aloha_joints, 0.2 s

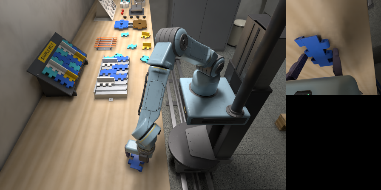R joints -38 50 23 90 -38 53 -15, 405 455 19, 0 0 -100, -95 30 0, 72. Torso joints 486. Base. Camera 414 838 738, 0 -73 -68, -100 0 -1
[-0.668, 0.864, 0.404, 1.576, -0.671, 0.921, -0.257, 1.00, 0.486, 0.000, 0.000, 0.000]

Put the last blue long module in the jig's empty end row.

[-0.673, 0.866, 0.401, 1.569, -0.675, 0.934, -0.260, 0.85, 0.486, 0.000, 0.000, 0.000]
